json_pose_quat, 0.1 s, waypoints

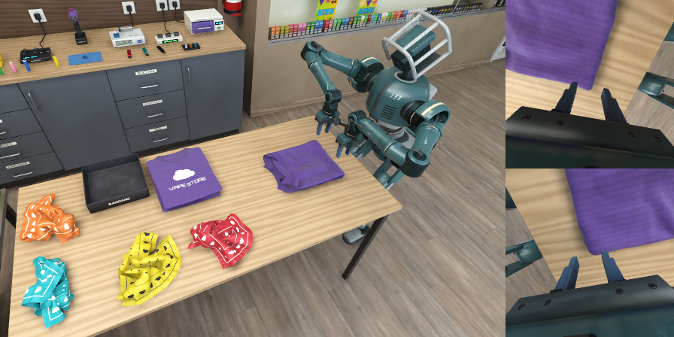R 353 -90 127, 2 -1 -100, 100 0 2, 42. L 359 90 130, 3 -1 -100, -100 0 -3, 45. Base. Camera 1255 848 1102, -33 -61 -72, -90 42 6
{"right": {"position": [0.353, -0.090, 0.127], "rotation": [0.011, 0.707, 0.707, 0.004], "gripper": 0.042}, "left": {"position": [0.359, 0.090, 0.130], "rotation": [0.007, -0.707, 0.707, -0.012], "gripper": 0.045}, "base": [0.000, 0.000, 0.000]}

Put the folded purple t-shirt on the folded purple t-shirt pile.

{"right": {"position": [0.349, -0.092, 0.108], "rotation": [0.003, 0.708, 0.706, -0.002]}, "left": {"position": [0.350, 0.086, 0.110], "rotation": [0.002, -0.708, 0.706, -0.003], "gripper": 0.044}, "base": [-0.001, 0.000, 0.000]}
